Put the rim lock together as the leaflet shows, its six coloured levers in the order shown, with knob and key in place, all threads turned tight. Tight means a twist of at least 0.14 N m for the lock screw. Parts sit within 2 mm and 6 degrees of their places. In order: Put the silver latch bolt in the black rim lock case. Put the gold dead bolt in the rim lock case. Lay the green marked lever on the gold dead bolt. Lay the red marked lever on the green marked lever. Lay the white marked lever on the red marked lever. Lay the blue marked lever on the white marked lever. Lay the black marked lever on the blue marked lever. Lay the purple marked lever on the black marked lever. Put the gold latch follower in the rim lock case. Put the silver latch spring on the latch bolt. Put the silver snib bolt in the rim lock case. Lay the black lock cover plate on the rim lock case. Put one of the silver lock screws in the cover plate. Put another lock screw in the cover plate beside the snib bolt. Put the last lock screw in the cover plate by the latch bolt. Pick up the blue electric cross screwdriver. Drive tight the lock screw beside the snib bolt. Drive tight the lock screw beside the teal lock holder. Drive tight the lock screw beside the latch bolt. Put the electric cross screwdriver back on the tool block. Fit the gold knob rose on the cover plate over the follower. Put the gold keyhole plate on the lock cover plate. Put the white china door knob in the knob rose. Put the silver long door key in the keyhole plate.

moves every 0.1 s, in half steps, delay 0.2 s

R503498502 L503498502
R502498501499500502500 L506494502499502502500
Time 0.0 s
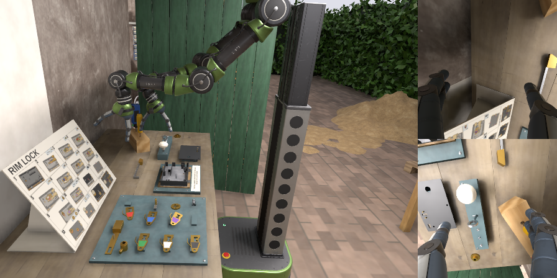C522 R439625578500600500400500501126t500425646i512574647m488574647e497544614 L398615536452588501588548499126t500575645i512426647m488426647e497552535

R500500500497498508500 L513488501496506502500
R496502495495496516500 L527478503491512506500
R495506492493492522500 L541468502486518508500
R495504492490488527500 L553458503482524510500
R500504496491484530500 L558454501479528510500
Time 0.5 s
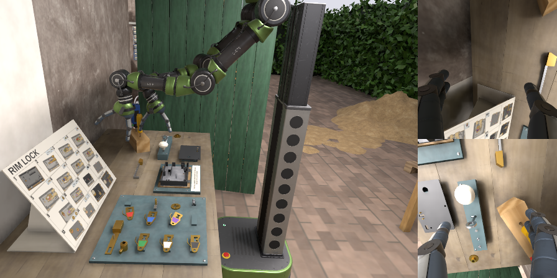C522 R438625577495600499400495499126t500425646i512574647m488574647e500548615 L401613536450587500587550494126t500575645i512426647m488426647e502557536

R506500502492482531500 L561452501476528511500
R511496505492480531500 L561452501476528511500
R516490508492478531500 L561452501476528511500
R522484509494478532500 L560452502475528510500
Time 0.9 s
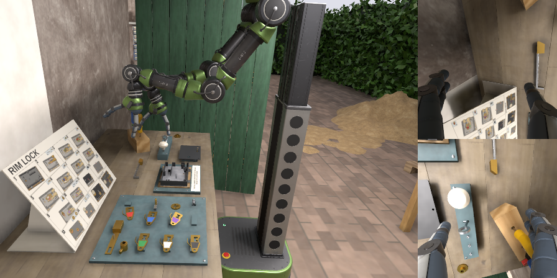C522 R438626576479597492403478491126t500425646i512574647m488574647e511558619 L410605536445583498581553474126t500575645i512426647m488426647e514565538

R527476513494478532500 L560452502474528512500
R533470516496478533500 L561452501474526512500
R538462519497478531500 L560454498475526510500
R543454522497480531500 L560458491475526506500
